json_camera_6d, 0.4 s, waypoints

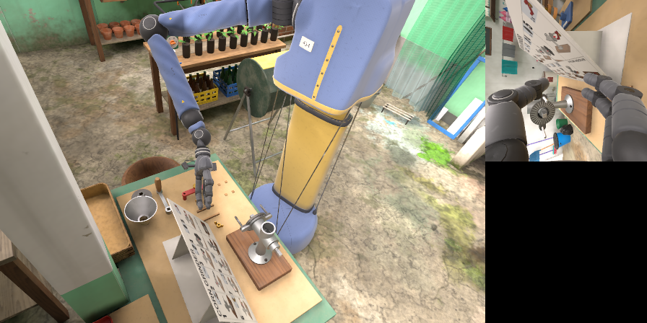R -136 150 1131, 11 94 -33, -30 35 89, 62, tips 0 -43 176, 15 41 178, -15 41 178. Base. Camera 1964, 9 -69 -72
{"arm": {"position": [-0.136, 0.150, 1.131], "rotation": [-0.946, 0.001, -0.324, -0.303, 0.351, 0.886], "gripper": 0.062, "thumb": [0.000, -0.043, 0.176], "index": [0.015, 0.041, 0.178], "middle": [-0.015, 0.041, 0.178]}, "base": [0.000, 0.000, 0.000]}

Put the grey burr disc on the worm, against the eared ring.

{"arm": {"position": [-0.203, 0.106, 1.145], "rotation": [-0.763, -0.162, -0.625, -0.639, 0.046, 0.768], "gripper": 0.062, "thumb": [0.000, -0.044, 0.176], "index": [0.015, 0.041, 0.178], "middle": [-0.015, 0.042, 0.178]}, "base": [0.000, 0.000, 0.000]}
